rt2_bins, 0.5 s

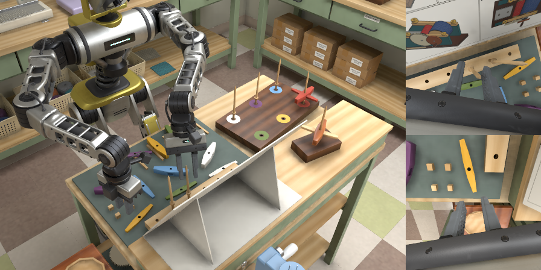R 582 -284 113, 0 0 -100, 96 29 0, 27. L 618 -94 144, 36 -19 -91, -46 -89 0, 29. Base. Camera 1229 -530 964, -58 46 -67, 62 78 0

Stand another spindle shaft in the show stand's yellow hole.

0 128 128 128 128 128 128 194 128 128 128 128 128 128 241 128 128 128
